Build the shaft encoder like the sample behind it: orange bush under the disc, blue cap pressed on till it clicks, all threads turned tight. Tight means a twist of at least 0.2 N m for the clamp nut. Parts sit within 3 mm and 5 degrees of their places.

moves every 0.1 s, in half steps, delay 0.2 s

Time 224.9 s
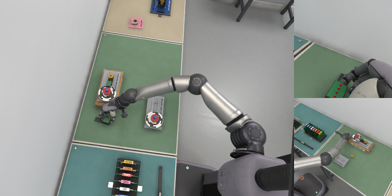C565 R472750335487586452404500526018t513517604i513560605m506536562r492534555e571687356

Rt500506499i501493499m500500499r500500499
Rt501512498i502487497m500500497r500500497
Rt501513497i502486496
Rt501515497i502485496m500500497
Rt501515496m500500497r500500498
Rr500500498
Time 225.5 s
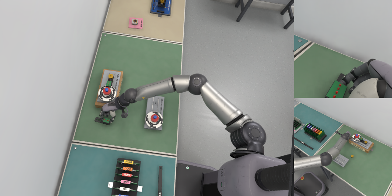C565 R472750335487586452404500526016t513518605i513558605m506536558r492534552e571687356

R501492497m500500497r500500498
R503480497
R504468494500504500500m500500497r500500498e513494512
R511462489500506500500
R515464484502514499500
R519472478502524499500m500501499r500501499
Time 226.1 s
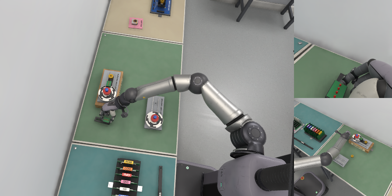C565 R473747335486586452404500528016t512519604i513558605m506536554r492534549e572686357

R524480474500534500500
R528490472500540500500e505442496
R528496472498542501500e509466501
R526498473498546501500t502515497m500501500r500501499
R522498474499548503500
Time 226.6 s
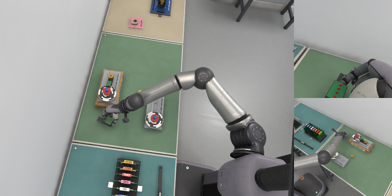C565 R477744331478587456412501547016t512519604i513558605m506537553r492535548e574675357

R522498474501550502500
R520498475501552502500
R520500473501552502500
R520504475501552502500
R522504473501550502500
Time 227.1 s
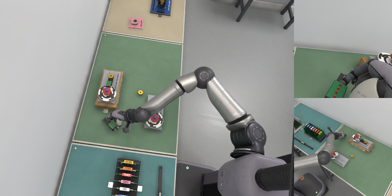C565 R481744326464587466432501574017t513519604i513558605m506538553r492536547e573676357

R522506474501550502500
R523508472501550502500
R522508472501548502500e462514467
R522510472500546500500
R520512475500542500500
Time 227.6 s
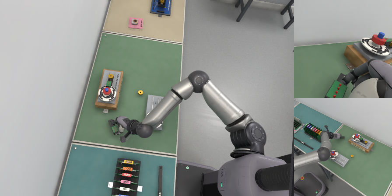C565 R485746322454587481461500592017t513519604i513558605m506538553r492536547e567677352

R519512478500536500500
R516510479500530500500
R513508482500522500500
R510506488502516499500
R507508491
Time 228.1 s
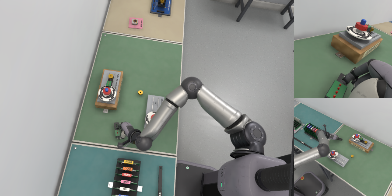C565 R488748318450587492485500599017t513519604i513558605m506538553r492536547e561679346

R505508496
R501508497
R501506497
hold
hold
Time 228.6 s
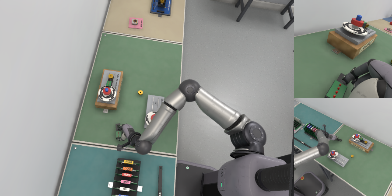C565 R489750318451587495489500599017t513519604i513558605m506538553r492536547e560680345

hold
Rt501513497i501487497r499501500
Rt501506499i501494499r500501500
Rt500499500i501500500r500499500
Rt500498500i500502500r501499500
Rt500497500i500503500
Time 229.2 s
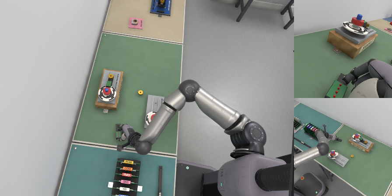C565 R489750317451587495489500599018t513518605i513559606m506538553r492536547e559680345

Rt500496500i500504500
Rt500492500i500509500m500499503r500499503
Rm500499506r499499504
Rm500498506r499500506
Rm500500505r500499505
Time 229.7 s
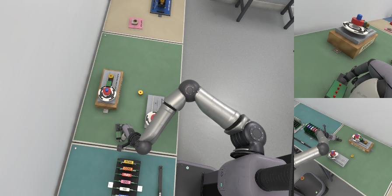C565 R489750317451587495489500599030t513510605i513568606m506537556r492534549e559680345

Rm500500504r500499504
hold
hold
Re499488496
R501500497e490464480
Re485442467
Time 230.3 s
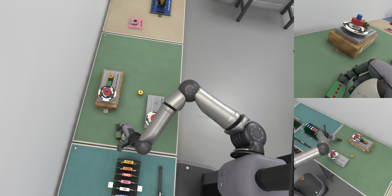C565 R489750317451587495489500599032t513509605i513570606m506537562r492533555e559680345

Re483430455
Re484426446
Re485426439
R503490501e489434444
R510480503e500446466
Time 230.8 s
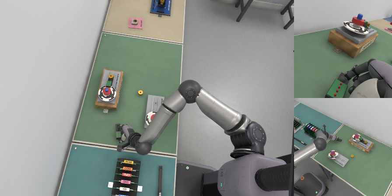C565 R489751317451587494488500599032t513509605i513570606m506537562r492533555e556668336

R514470503
R518466502
R518464502
R517466500500498500500
R513470501500494500500
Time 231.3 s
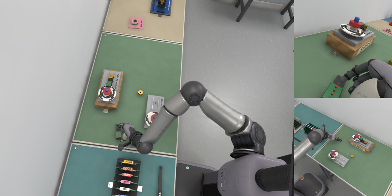C565 R491746318451587495489500599032t513509605i513570606m506537562r492533555e558659333

R510476503500486500500
R506482504500476500500
R504484505500466500500
R502484506500458500500
R500486506500452500500
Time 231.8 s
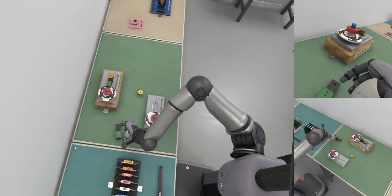C565 R493741318451587490480500598032t513509605i513570606m506537562r492533555e562655336

R498486507500450500500
R497490508500450500500
R495490508500450500500
R494492511500448500500
R492494512500448500500
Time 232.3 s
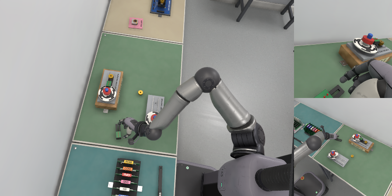C565 R492739320457587475450500587032t513509605i513570606m506537562r492533555e570653344

R491494510500448500500
R491496510500450500500
R491496510500450500500
R491498510500450500500
R491498510500448500500
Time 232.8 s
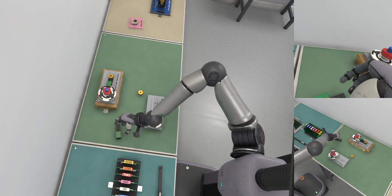C565 R491738322468587462423500564032t513509605i513570606m506537562r492533555e575653349

R491500510500448500500
R491500510500448500500
R491504510500450500500
R491504510500450500500
R492506507500452500500
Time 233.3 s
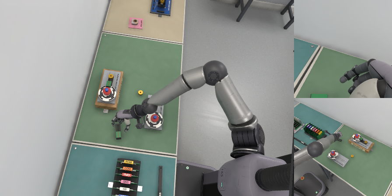C565 R489739324484587453406500533032t513509605i513570606m506537562r492533555e574654349

R492506507500454500500
R492506507500458500500
R492504507500464500500
R493504505500470500500
R497504503500478500500
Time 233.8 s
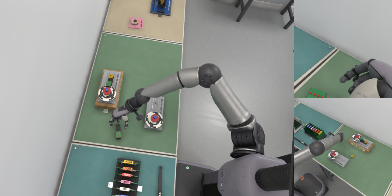C565 R488740326499587450400500502032t513509605i513570606m506537562r492533555e570659349

R498502501500486500500
hold
hold
R501498497500498500500
hold
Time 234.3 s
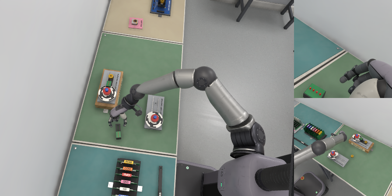C565 R487741327506587451401500489032t513509605i513570606m506537562r492533555e568661348

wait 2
R502508489t500501500
R501518480t500506500i500495500
R504528471t500503500i500497500
R504534464t500504500i500497500
R504536464t500509499i500491499m500500498r500501499
